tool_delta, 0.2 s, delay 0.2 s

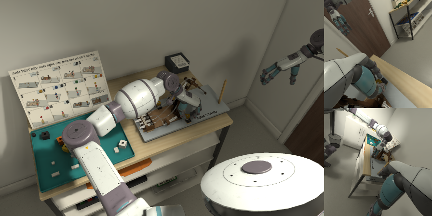R 605 792 903, -1 100 0, -100 -1 -1, 119, tips 21 -14 152, 30 130 154, 6 130 155. L 171 953 808, 1 100 0, -100 1 -7, 20, tips 32 -36 152, 33 -74 152, 7 -78 153. Base. Camera 1015, 3 75 67, 100 -4 0

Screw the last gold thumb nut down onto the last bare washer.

Rt500500500i500500500m500500500 L496498500500500481498t495497499i500500500m500500500 B500500500
